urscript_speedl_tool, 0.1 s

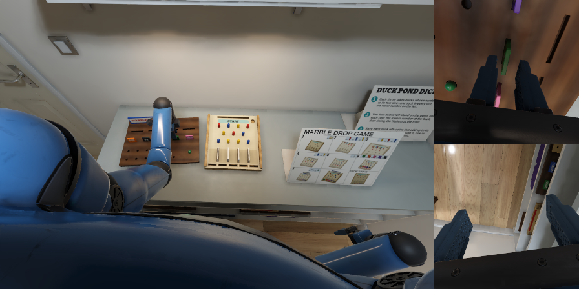R 479 749 -2, 0 100 0, -31 0 95, 94. L -233 801 528, 1 100 0, -6 0 100, 26. Base. Camera 876, 0 87 50, 100 0 0

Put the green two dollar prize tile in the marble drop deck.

speedl(in_tool([0.000, 0.000, 0.000, 0.00, 0.00, 0.00]), a=5) # right
rq_move(0) # right
speedl(in_tool([0.001, -0.002, 0.081, 0.00, 0.00, 0.00]), a=5) # left
rq_move(185) # left
set_base([0.000, 0.000, 0.00])
